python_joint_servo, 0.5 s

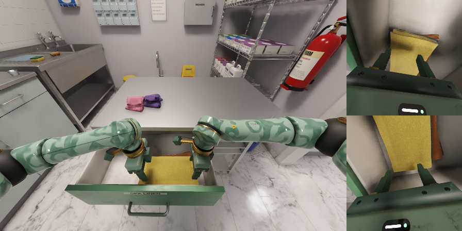R joints 98 32 -97 114 -126 92 -34, 449 -82 763, -4 10 -99, 100 0 -4, 66. L joints 79 38 -76 118 109 -107 20, 443 107 762, -5 -16 -99, 100 0 -5, 66. Torso joints 181. Base. Head 0 40. Camera 226 0 1222, 77 0 -64, 0 -100 0
right.servo_j([1.704, 0.562, -1.688, 1.997, -2.196, 1.609, -0.600])
right.gripper.move(0.066)
left.servo_j([1.377, 0.667, -1.322, 2.059, 1.902, -1.876, 0.357])
left.gripper.move(0.066)
torso.move(0.181)
base.move(0.000, 0.000, 0.000)
head.move(-0.001, 0.697)

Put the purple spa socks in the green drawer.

right.servo_j([1.807, 0.571, -1.636, 2.021, -2.140, 1.677, -0.624])
left.servo_j([1.500, 0.665, -1.290, 2.079, 2.038, -1.952, 0.425])
head.move(0.001, 0.697)
